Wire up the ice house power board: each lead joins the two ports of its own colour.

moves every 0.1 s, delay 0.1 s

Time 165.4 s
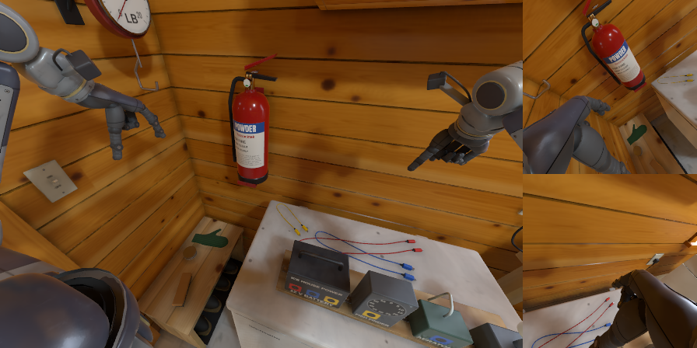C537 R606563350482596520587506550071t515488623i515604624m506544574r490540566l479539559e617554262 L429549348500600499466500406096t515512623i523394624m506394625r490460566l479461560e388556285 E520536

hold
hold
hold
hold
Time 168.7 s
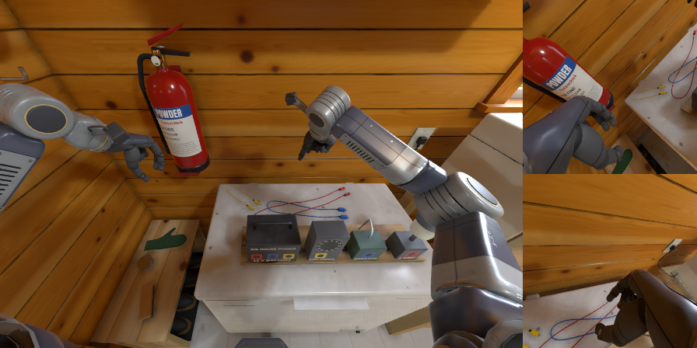C542 R537590375475596513564506576024t515517624i516570626m506544574r490540566l479539559e592569306 L428582344502600499474499403030t515477625i524433626m506432625r490460566l479461560e378570267 E500542

R483524494t501513497i502484495m500500499r500500498l500500499e492509503 L532534521500507500500t500496499i500503499m500503499
R484524495t499503500i499500500m500500501r499500500l500499500 L532534520501507499500t501483495i499508497m500508497r500499498l500500498
R484524494t500504500m500500501r500500501 L532535520501506499500t500498500i500499500m501500500r500499500l501500500
R483523494500500501500t500509498i500495498m500500499r500500499l500500499 L531536521501506500500i500497501r500500501
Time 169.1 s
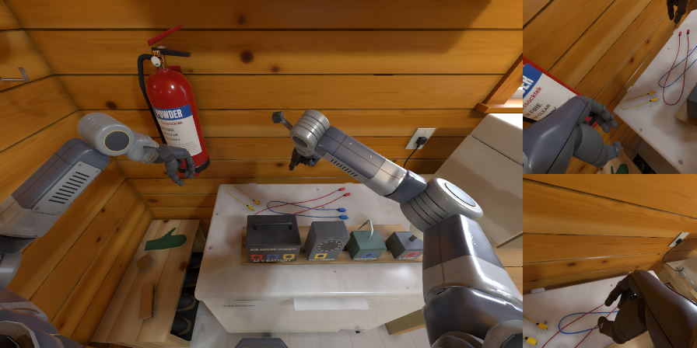C542 R529602373476596513565506576009t516527623i517559624m506544574r490540565l479539559e588574307 L443598353503600498463499407017t515469623i524438624m506436624r490460566l478461559e384578276 E500542

R483523495t500501500i500503500m500499500r500501500l500501500 L531536521501507500500l500500501e518514520
R484523495t500498501m500499500 L531536520500507499500
R485523495i499507502m500500501r500500501l500500501 L530536520500506499500
R484522494e490509502 L530537519501506499500t500501500
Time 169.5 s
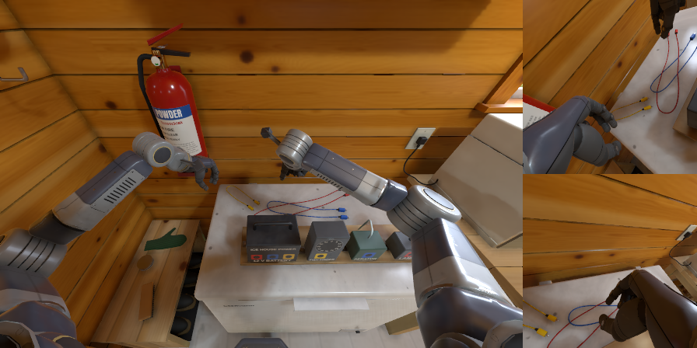C542 R521612371475596513565507576011t515529624i516565625m506543574r490541566l479540559e584580307 L456614363503600498454499411021t515471624i524435625m507435625r490460566l479461560e392585285 E500542

R485521495e490507502 L529537519501506499500
R485522495e489509502 L528538519501506500500
R485521495e487510502 L528539519501505500500
R485520495e488510501 L527540518500505499500
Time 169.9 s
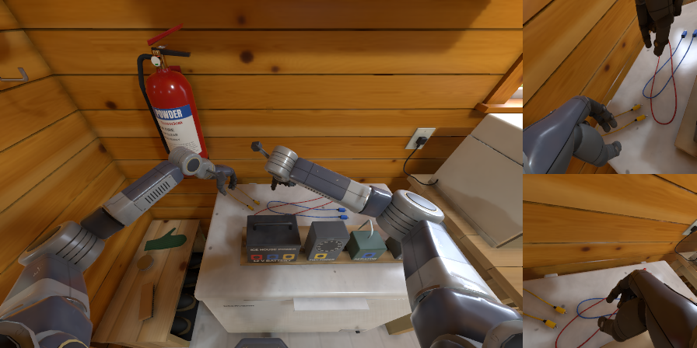C542 R514622370475596513565507576014t515526625i515567626m506543575r490540566l478539560e580584308 L469631372504600497446500416022t515472624i524435625m507434625r490460566l478461560e402591293 E500542

R487519495e489508501 L526539517500505499500
R489517495 L522536515501504499500
R490514496 L518531512501503499500
R492510497 L513524509501502500500
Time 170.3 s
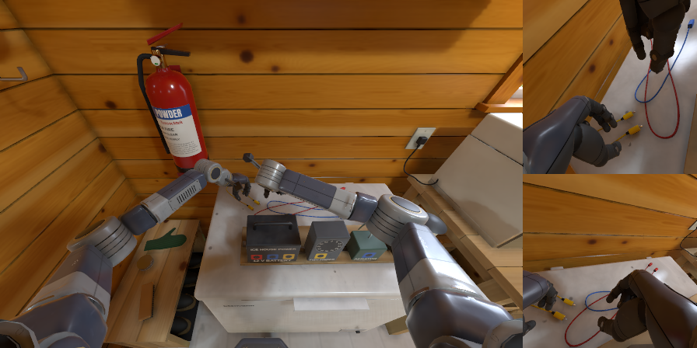C542 R508631368475596513565507576014t515526625i515567626m506543575r490540566l478539560e575588308 L481649380504600496439500420022t515472624i524435625m507434625r490460566l478461560e415596299 E500542

R495506498500501500500 L510519505501502500500
R498503498 L505510503
hold
hold
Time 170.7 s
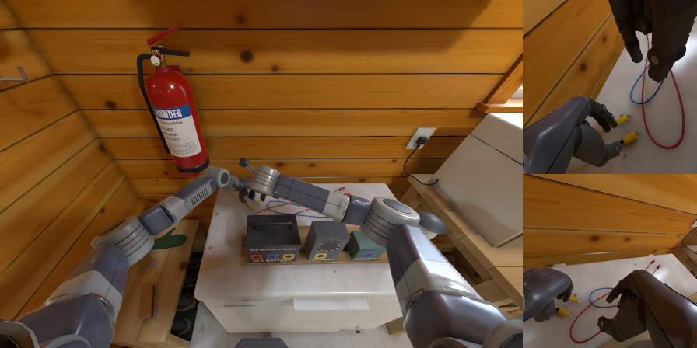C542 R506634367475596513566507575014t515526625i515567626m506543575r490540566l478539560e572590308 L485658383504600497437500422022t515472624i524435625m507434625r490460566l478461560e422599301 E500542

hold
L500499498
hold
R500498499
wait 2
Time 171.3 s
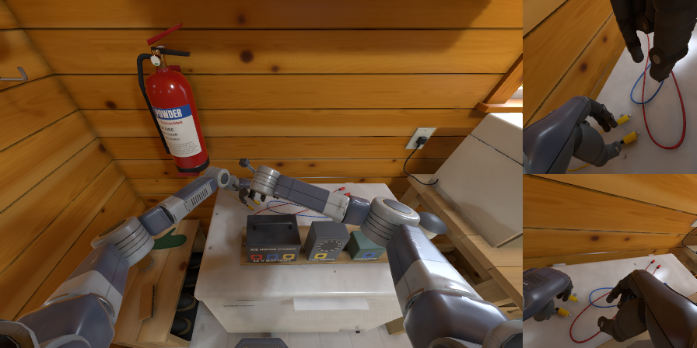C542 R506634367475596513566507575014t515526625i515567626m506543575r490540566l478539560e572590308 L485658383504600497437501422022t515472624i524435625m507434625r490460566l478461560e422599301 E500542

hold
L501507497e503500501
L502516495e505503500
L502517496
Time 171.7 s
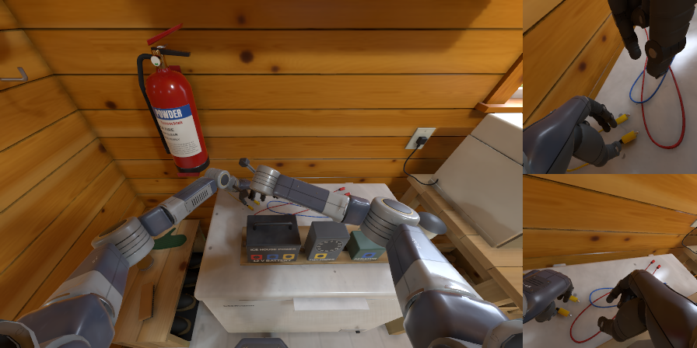C542 R506634367475596513566507575014t515526625i515567626m506543575r490540566l478539560e572590309 L485660382504600497437501422022t515472624i524435625m507434625r490460566l478461560e422599301 E500542

L501514497500501500500
L501511498
L501510499500500500500
L500507499
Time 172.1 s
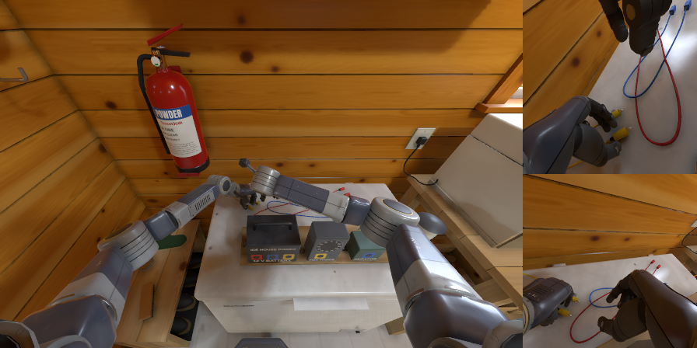C542 R506634367475596513566507575014t515526625i515567626m506543575r490540566l478539560e572590308 L486667382504600497436500423022t515472624i524435625m507434625r490460566l478461560e424602300 E500542

L500505498
hold
hold
Lm499500500
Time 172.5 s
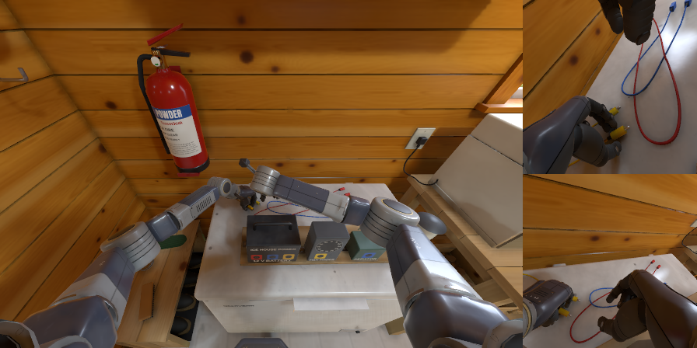C542 R506634367475596513566507575014t515526625i515567626m506543575r490540566l478539560e572590308 L486669382504600497437500423022t515472624i524435625m507435625r490460566l478461560e425603300 E500542

L500500499
hold
hold
Lm500500501
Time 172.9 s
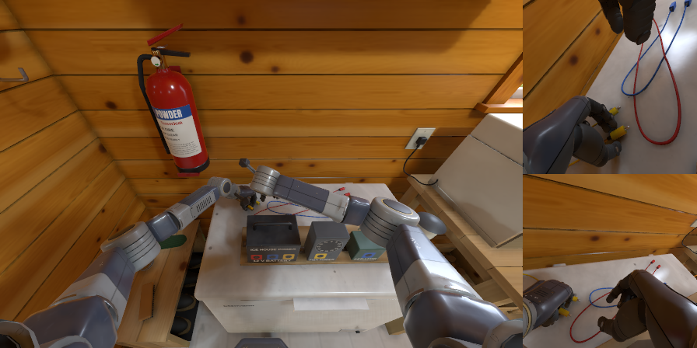C542 R506634367475596513566507575014t515526625i515567626m506543575r490540566l478539560e572590309 L485669382504600497437500423022t515472624i524435625m506435625r490460566l478461560e425603300 E500542

Lt500495500i500505500m500504500
hold
Lt500495500i500506500m500505500
Lt500495500i500506500m500504500
Lt500495500i500506500m500504500
